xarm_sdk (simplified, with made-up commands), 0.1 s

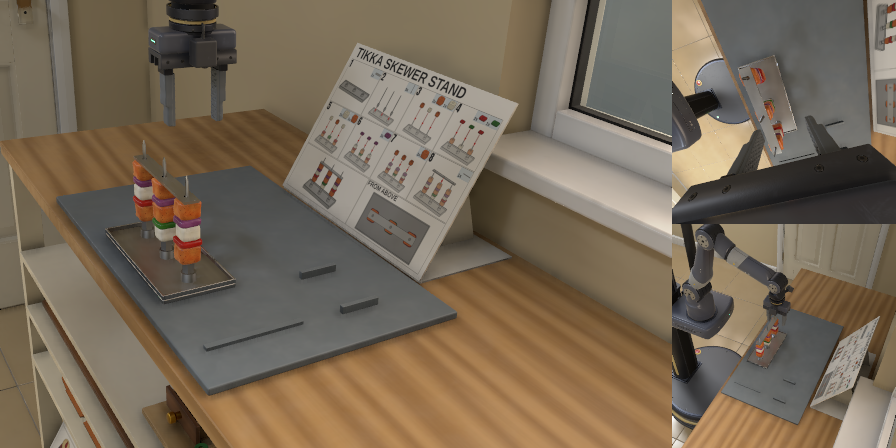R 507 -41 236, -1 0 -100, 100 -1 -1, 61. Base. Camera 56 -1072 585, 51 75 -42, 84 -54 6
arm.set_servo_cartesian([506.8, -40.8, 235.8, -179.7, -0.3, 89.5])
arm.set_gripper_position(469)
base.move(0.0, 0.0, 0.0)

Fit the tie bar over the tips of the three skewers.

arm.set_servo_cartesian([529.8, -41.1, 241.7, -179.7, -0.3, 89.5])
arm.set_gripper_position(538)
